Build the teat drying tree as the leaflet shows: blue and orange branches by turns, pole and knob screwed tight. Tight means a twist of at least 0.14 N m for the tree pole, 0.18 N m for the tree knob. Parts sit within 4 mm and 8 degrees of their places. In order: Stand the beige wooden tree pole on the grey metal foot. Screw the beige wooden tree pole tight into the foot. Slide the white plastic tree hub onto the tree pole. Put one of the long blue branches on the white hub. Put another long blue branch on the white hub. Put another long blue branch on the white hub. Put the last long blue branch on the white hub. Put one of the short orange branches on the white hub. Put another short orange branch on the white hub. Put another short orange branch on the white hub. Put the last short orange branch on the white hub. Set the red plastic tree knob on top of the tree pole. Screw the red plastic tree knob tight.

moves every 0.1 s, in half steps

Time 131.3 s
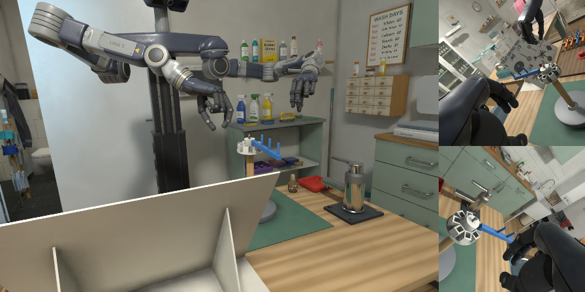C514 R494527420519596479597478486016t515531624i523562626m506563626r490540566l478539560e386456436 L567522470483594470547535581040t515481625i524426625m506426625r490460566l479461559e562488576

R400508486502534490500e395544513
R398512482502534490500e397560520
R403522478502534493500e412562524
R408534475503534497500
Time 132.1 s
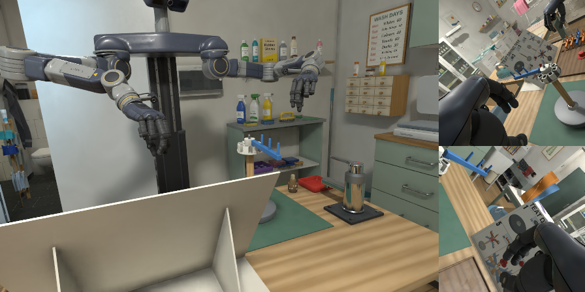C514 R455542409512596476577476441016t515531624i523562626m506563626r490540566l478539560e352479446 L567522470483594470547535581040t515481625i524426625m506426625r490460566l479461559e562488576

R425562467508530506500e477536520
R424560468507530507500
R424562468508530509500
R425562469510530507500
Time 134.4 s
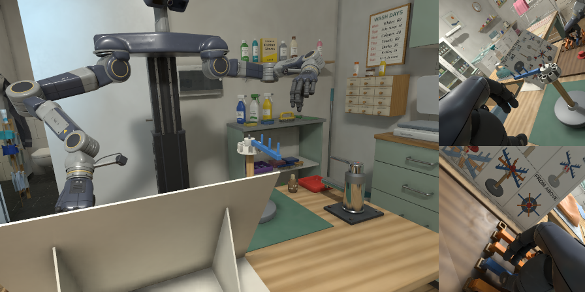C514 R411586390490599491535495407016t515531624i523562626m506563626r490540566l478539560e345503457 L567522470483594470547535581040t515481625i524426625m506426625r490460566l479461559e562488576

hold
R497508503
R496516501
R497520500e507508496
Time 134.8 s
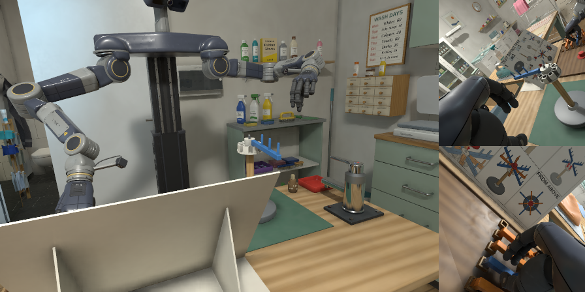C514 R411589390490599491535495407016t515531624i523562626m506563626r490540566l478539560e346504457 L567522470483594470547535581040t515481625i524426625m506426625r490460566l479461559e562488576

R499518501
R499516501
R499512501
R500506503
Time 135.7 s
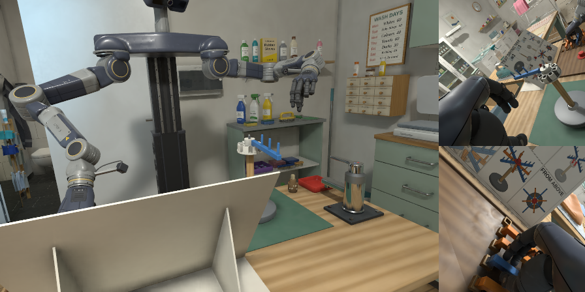C514 R411592389490599490535494407015t515531624i523562626m506561625r490540566l478539560e347506457 L567522470483594470547535581040t515481625i524426625m506426625r490460566l479461559e562488576

Rt500504500i500494500m500495500
Ri500494499
Rt500499500i500493499m500495500
Rt500504499i500497499m500498499
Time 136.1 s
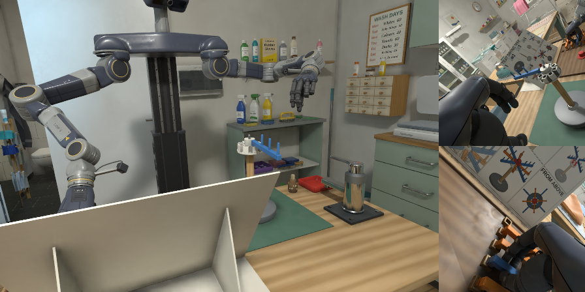C514 R411592389490599491535494407009t515532625i524556626m507556626r490540566l478539560e347506457 L567522470483594470547535581040t515481625i524426625m506426625r490460566l479461559e562488576

Rt501513496i499495498m499496498r500500498l501501498
Rt502521493i498492497m499494496r500500497
Ri498491496m499493496l501501497
R499498501t502520493i498489496m500491496r500500497
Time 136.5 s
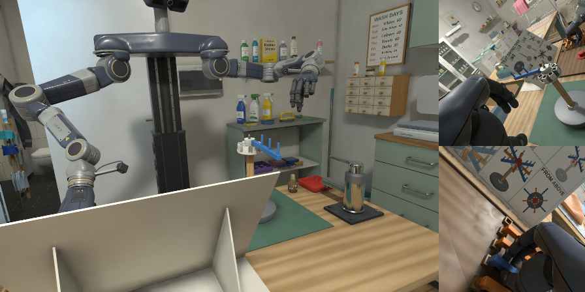C514 R411592390490599491535495407007t515535624i524556625m506557625r490540563l479540557e347506457 L567522470483594470547535581040t515481625i524426625m506426625r490460566l479461559e562488576

R499488501t502519493r500500497l501500498
R499474501l500500498
R499452501r500500497l500500498
R501434504
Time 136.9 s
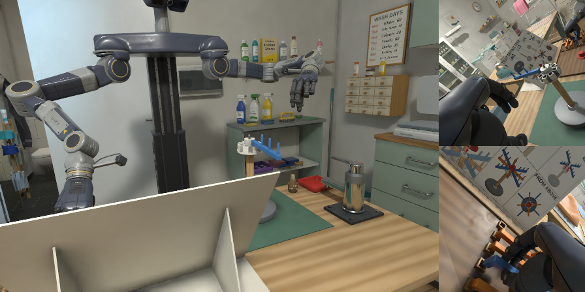C514 R411584389490599491535495407007t515535624i524556626m507557625r490540560l479540555e345503457 L567522470483594470547535581040t515481625i524426625m506426625r490460566l479461559e562488576

R518420510499500496500r500501497l500501498e490448490
R538416519497500494500
R558420528494500491500
R569430533493500490500t503519493r500501498l500501498
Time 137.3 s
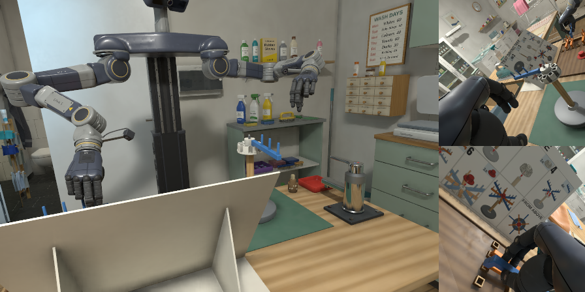C514 R421567394496599488535490407007t515535624i524556626m507557625r490541558l478541553e344495455 L567522470483594470547535581040t515481625i524426625m506426625r490460566l479461559e562488576

R573434535493498487500e514502486
R573436535493498487500e520500480
R572436536492500489500r500501499e524502476
R572436536492500489500e530506473
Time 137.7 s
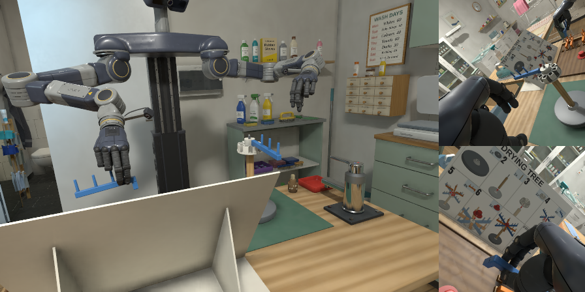C514 R437553401505598482534481408007t515535624i524556626m507557625r490542556l478542551e348495452 L567522470483594470547535581040t515481625i524426625m506426625r490460566l479461559e562488576

R573434535493498487500e536504471
R573434535493498487500e543500467
R573436535492500489500e553502462
R575440536492500489500e563500461
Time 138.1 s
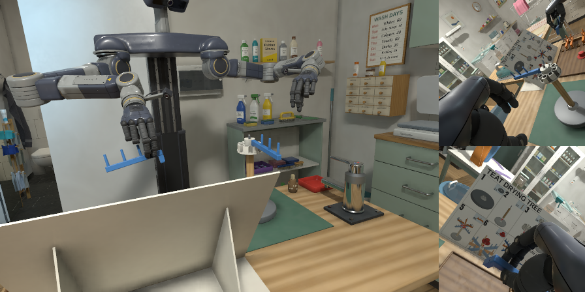C514 R454539408514596476533473409007t515535624i524556626m507557625r490542556l478542551e357496444 L567522470483594470547535581040t515481625i524426625m506426625r490460566l479461559e562489576

R580446539e577494456
R586454539e598486452
R590468541504500504500e615482455
R593480541508500511500e626480463
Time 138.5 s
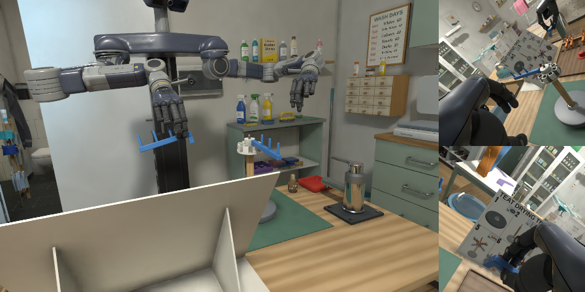C514 R474530417513596477533474409007t515535624i524556626m507557625r490542556l478542551e378493435 L567522470483594470547534581040t515481625i524426625m506426625r490460566l479461559e562489576

R594490542513502516500e636480476
R596494544514502517500e639480490
R597498545514500520500e639478505
R596498544514500520500e631480517
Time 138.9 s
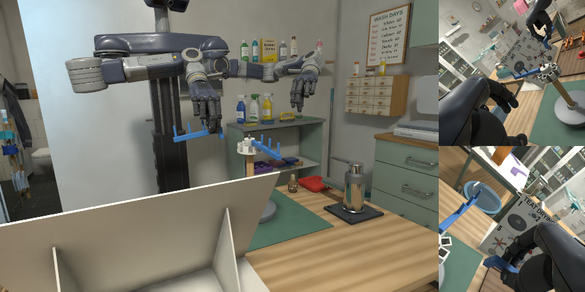C514 R495530426499599488535489407007t515535624i524556626m507557625r490542556l478542551e408489432 L567522470483594470547535581040t515481625i524426625m506426625r490460566l479461559e562489576

R587504541514502517500e616488527
R573512535511502514500e594494531
R542520520506500509500
R514522509
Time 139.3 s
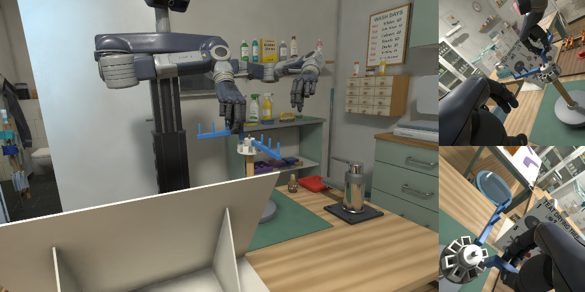C514 R508533432489599495534499406007t515535624i524556626m507557625r490542556l478542551e428487438 L567522471483594470547535581040t515481625i524426625m506426625r490460566l479461559e562488576

R499516501t504520493r499501500
hold
hold
hold
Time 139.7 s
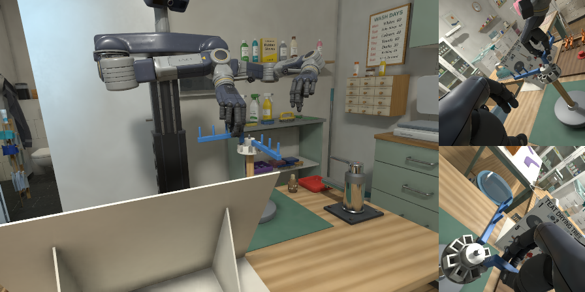C514 R508535432490599495534498406007t516535624i524556626m507557625r489543556l478542551e428488438 L567522470483594470547535581040t515481625i524426625m506426625r490460566l479461559e562488576

R499500501501502501500
R496502501500502503500
R496504501
R496504501
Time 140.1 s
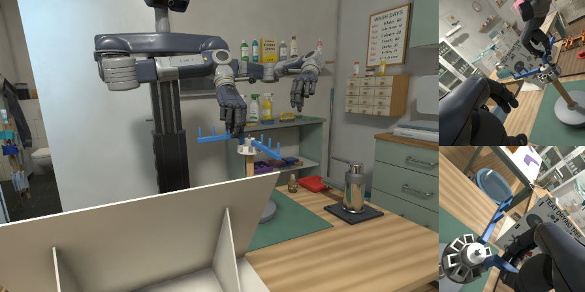C514 R508535432488599495533499406007t516535624i524556626m507557625r489543556l478542551e429489438 L567522470483594470547535581040t515481625i524426625m506426625r490460566l479461559e562488576

R496504501
R496504501
R499506501
R499506501
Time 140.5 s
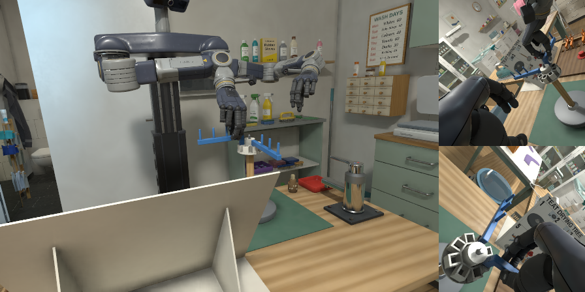C514 R508537432488599495533499406007t516535624i524556626m507557625r489543556l478542551e429489438 L567522470483594470547535581040t515481625i524426625m506426625r490460566l479461559e562488576

R497504503
hold
hold
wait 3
R496498501
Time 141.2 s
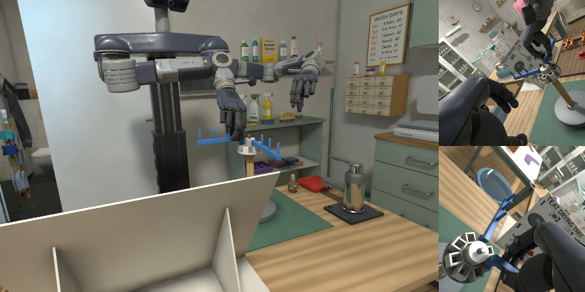C514 R508537432488599495533499406007t516535624i524556626m507557625r489543556l478542551e429490438 L567522470483594470547535581040t515481625i524426625m506426625r490460566l479461559e562488576

hold
R496500501500502500500
hold
hold
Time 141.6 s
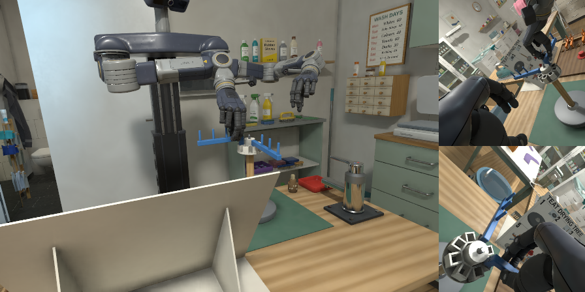C514 R508537432488599495533499406007t516535624i524556626m507557625r489543556l478542551e429490438 L567522470483594470547535581040t515481625i524426625m506426625r490460566l479461559e562488576

R496504504497498500500
R496510504493496498500
R499512499494488500500
R502512493497478500500
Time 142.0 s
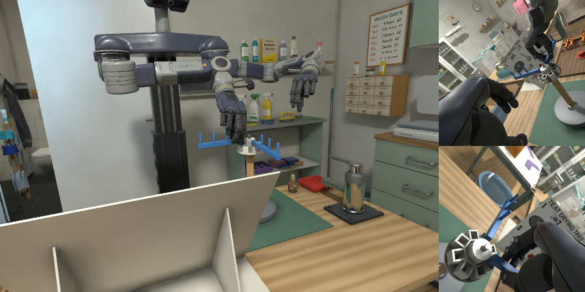C514 R508540432488599491539496408007t516535624i524556626m507557625r489543556l478542551e428491438 L567522470483594470547535581040t515481625i524426625m506426625r490460566l479461559e562488576

R503506489500468500500
R504500487501464499500e468498487
R506498486500462497500e468494487
R507498487499460499500e469494488
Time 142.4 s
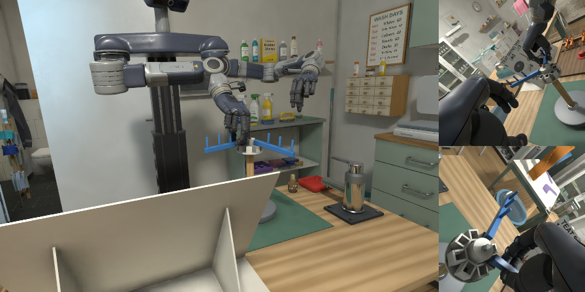C514 R510541429492599488563496422007t516535624i525556626m507557625r489543556l478542551e421491435 L567522470483594470547535581040t515481625i524426625m506426625r490460566l479461559e562488576

R509498489500460500500
R510498490500462500500
R510500490501462499500
R509500492501460499500
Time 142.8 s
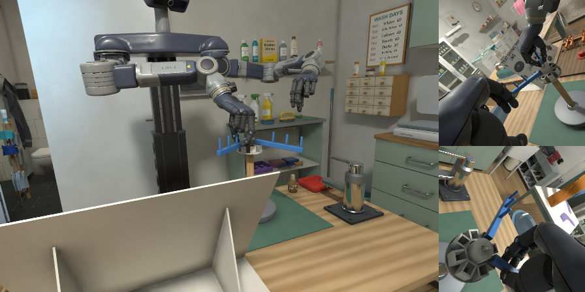C514 R513541426495599487583496444007t516535624i525556626m507557625r489543556l478542551e416491434 L567522470483594470547535581040t515481625i524426625m506426625r490460566l479461559e562489576

R510498493499462499500
R513498493499462499500e489496497
R511498494501460499500
R513498496501460499500
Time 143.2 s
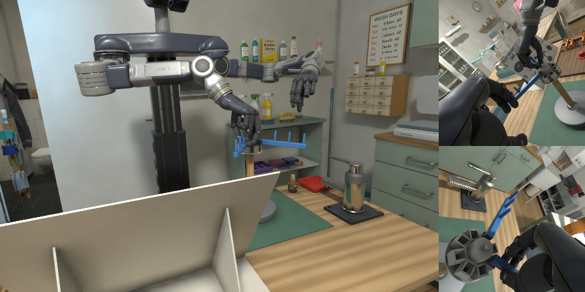C514 R516540425500599486596496471007t516535624i525556626m507557625r489543556l478542551e412491433 L567522470483594470547535581040t515481625i524426625m506426625r490460566l479461559e562488576

R514498497499462499500
R513498499499462499500
R513498499500460500500
R514500500500460500500
